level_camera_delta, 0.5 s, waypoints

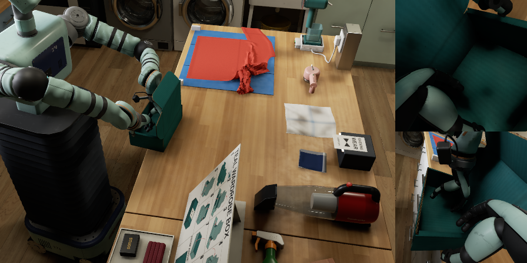R -191 968 1071, -19 96 22, 77 0 64, 41, tips 13 12 104, 18 66 105, 4 67 105. L -141 1039 1196, -33 93 15, -84 -36 41, 61, tips 13 -3 105, 18 -76 105, 3 -76 105. Base. Camera 1966, 1 67 74, 100 -2 0

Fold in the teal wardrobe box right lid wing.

R490495465522534516501t500499499i500500500m500500500 L498512503503499504503t500500500i500493499m500499501 B500500500
